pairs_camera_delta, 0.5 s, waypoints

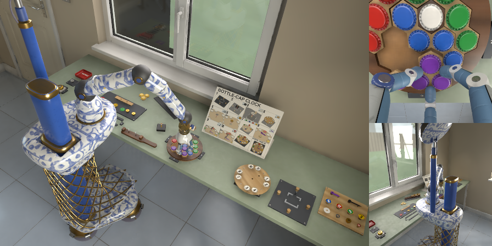R -10 155 1746, -5 73 68, 48 61 -63, 31, tips 0 -22 147, 21 12 147, -21 12 147. Base. Camera 1352, 6 -73 -69

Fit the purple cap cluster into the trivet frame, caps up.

position x=+0 y=+7 z=+6 rotation rx=+0.2 ry=+0.1 rz=-0.2 grip=-15 thumb thumb_x=+0 thumb_y=+12 thumb_z=-5 index index_x=-15 index_y=-9 index_z=-8 middle middle_x=+15 middle_y=-8 middle_z=-7 | base forward=+0 left=+0 turn_left=+0.0
